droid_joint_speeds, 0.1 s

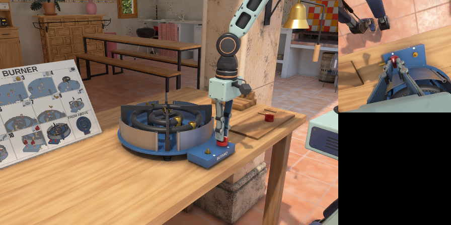R joints -31 24 2 128 -2 28 27, 346 203 77, 1 0 -100, -13 99 0, 14. Torso joints 379. Base. Camera -223 879 462, 73 -59 -34, -63 -78 0

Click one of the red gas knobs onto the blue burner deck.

[0.00, 0.00, 0.00, 0.00, 0.00, 0.00, 0.00, 0.82, 0.000, 0.000, 0.000, 0.00]
